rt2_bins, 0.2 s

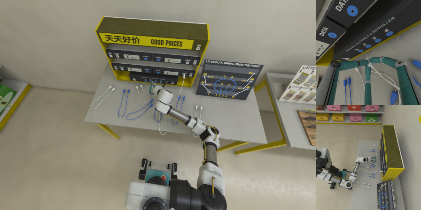R 752 140 91, 65 43 -62, -49 -39 -78, 5, tips 0 -6 197, 11 4 198, -10 4 198. Base. Camera 149 5 960, 45 6 -89, 14 -99 0

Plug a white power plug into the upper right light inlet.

0 126 97 151 126 126 115 243 128 128 128 127 129 128 128 128 128 128 128 128
